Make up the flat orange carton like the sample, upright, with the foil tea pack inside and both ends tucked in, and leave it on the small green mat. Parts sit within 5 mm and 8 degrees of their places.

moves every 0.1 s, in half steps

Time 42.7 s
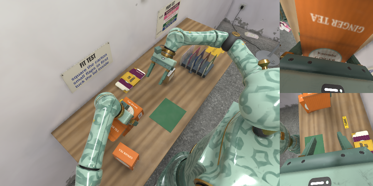C557 R518655375458575449426505568066e612626411 L485667332523594525424501565103e464636248

R536518554478580437506
R536518554481582441500
R536516554483584442505
R536516554486588444500
R536516554489590447506
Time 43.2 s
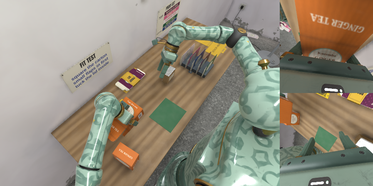C557 R526659389468587462497539592077e616621412 L485667332523594525424501565103e464636248

R536518554491592451500
R536522554494594454505e510484500
R536526552497596458500
R535528550500598461506
R533530550503600465500
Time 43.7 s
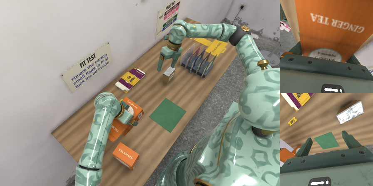C557 R537666405483597480587524543094e619618412 L485667332523594525424501565103e463636248

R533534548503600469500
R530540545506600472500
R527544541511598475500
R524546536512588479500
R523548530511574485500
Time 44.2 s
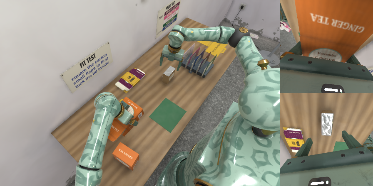C557 R544676416496600495593502464094e619621412 L485667332523594525424501565103e463636248

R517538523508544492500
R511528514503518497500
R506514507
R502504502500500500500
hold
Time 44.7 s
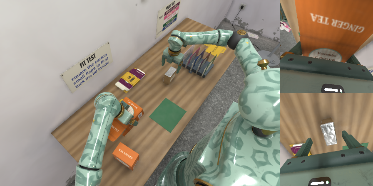C557 R547684420500600500580500440094e619624412 L485667332523594525424501565103e463636248

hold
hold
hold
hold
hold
